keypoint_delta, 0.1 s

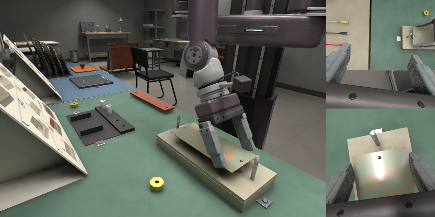R 157 253 354, 32 84 -44, -81 0 -58, 89. L 392 -27 262, -51 82 -28, -47 1 88, 94. Base. Camera 324, 1 39 92, 100 -2 0

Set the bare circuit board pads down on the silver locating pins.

R501505501494500496503500503 L500500500 B500500500
